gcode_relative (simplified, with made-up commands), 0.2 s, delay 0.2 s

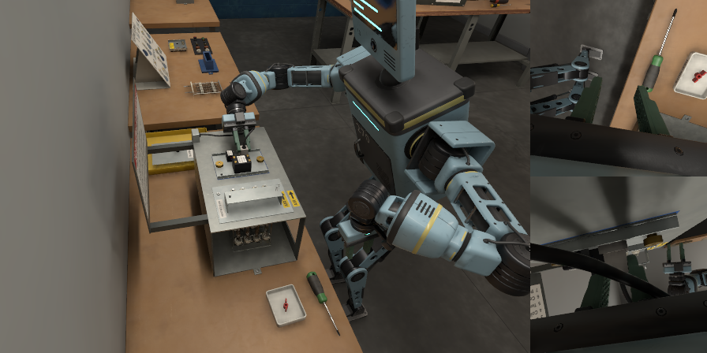R 527 -101 1001, 1 87 -49, -100 1 0, 23. L 312 350 955, -14 0 -99, 99 5 -14, 42. Base. Camera 754 823 1715, -24 -71 -66, -96 27 6

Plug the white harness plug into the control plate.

T1 G91 G1 X-0.1 Y0.1 Z-6.0 A0.0 B0.0 C0.0 S0.0
